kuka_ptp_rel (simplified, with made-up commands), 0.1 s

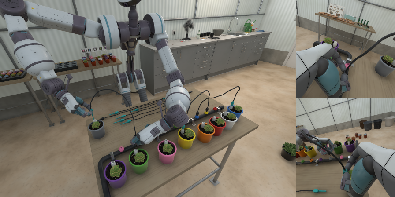R joints 19 113 -52 122 63 22 73, 456 -446 164, 12 69 -71, 99 -17 0, 1, tips 24 43 133, 27 72 135, 9 56 77. L joints 66 -1 -45 59 82 -73 -11, 680 -275 81, -62 -35 -70, -50 87 0, 0, tips 24 -44 133, 27 -72 136, 9 -56 78. Torso joints 506. Base. Camera 1145 -426 637, -75 37 -54, 46 89 -3

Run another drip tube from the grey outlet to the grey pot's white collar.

R: PTP_REL {A1 -0.16, A2 -0.05, A3 0.14, A4 -0.12, A5 -0.11, A6 0.02, A7 0.15}
R: GRIP(0.0)
L: PTP_REL {A1 0.04, A2 -0.09, A3 0.02, A4 -0.21, A5 -0.01, A6 -0.01, A7 -0.09}
L: SET_thumb({thumb_x -0.4, thumb_y 3.0, thumb_z 3.0})
L: SET_index({index_x -0.8, index_y -3.1, index_z 3.0})
L: SET_middle({middle_x 0.0, middle_y 0.0, middle_z -1.1})
